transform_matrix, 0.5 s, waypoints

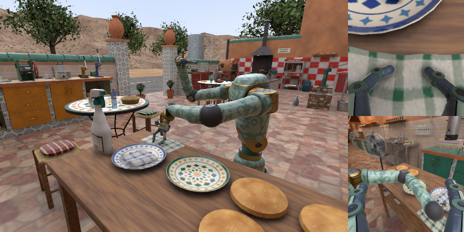R 367 -93 1172, -8 99 -7, 100 8 2, 83, tips 0 -50 96, 0 49 97. L 524 107 809, 41 38 -83, 68 -74 0, 32, tips 0 25 96, 0 -18 95. Camera 509 889 1167, -8 -96 -28, -100 8 0
right matrix: -0.021 0.997 -0.079 0.367 0.069 0.080 0.994 -0.093 0.997 0.016 -0.070 1.172; gripper: 0.083; thumb: 0.000 -0.050 0.096; index: 0.000 0.049 0.097
left matrix: 0.610 0.677 0.411 0.524 0.560 -0.736 0.380 0.107 0.560 -0.001 -0.828 0.809; gripper: 0.032; thumb: 0.000 0.025 0.096; index: 0.000 -0.018 0.095

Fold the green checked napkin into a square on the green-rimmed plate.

right matrix: -0.021 0.997 -0.079 0.367 0.071 0.080 0.994 -0.093 0.997 0.016 -0.072 1.172
left matrix: 0.614 0.677 0.405 0.524 0.559 -0.736 0.382 0.108 0.557 -0.008 -0.831 0.806; gripper: 0.000; thumb: 0.000 0.007 0.092; index: 0.000 -0.003 0.092
